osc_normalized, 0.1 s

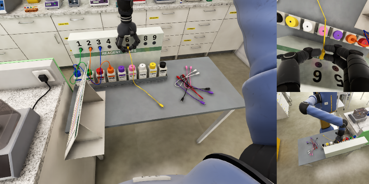R 872 -150 1032, 1 -1 -100, -11 99 -1, 5, tips 0 -15 159, 15 12 161, -15 13 161. Base. Camera 133 -24 1508, 62 -16 -77, -25 -97 0

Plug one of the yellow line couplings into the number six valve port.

[0.026, -0.010, 0.011, -0.004, -0.009, -0.025, 1.00, 0.000, 0.000, 0.000, 0.000, 0.000, 0.000, 0.000, 0.000, 0.000, 0.000, 0.000, 0.000]
